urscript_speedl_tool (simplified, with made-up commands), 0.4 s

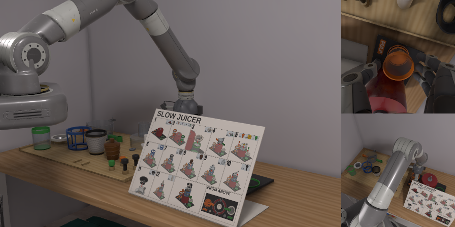R 52 494 1637, 0 100 1, 43 -1 90, 92, tips 0 -58 176, 30 56 178, 0 57 178, -30 56 178. Base. Camera 595, 0 22 97, 100 2 0

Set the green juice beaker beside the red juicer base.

speedl(in_tool([0.006, 0.001, -0.075, 0.00, 0.00, 0.00]), a=5)
rq_move(89)
set_thumb([0.000, -0.009, 0.000])
set_index([0.000, 0.012, 0.001])
set_middle([0.000, 0.008, 0.000])
set_ring([0.000, 0.009, 0.000])
set_base([0.000, 0.000, 0.000])
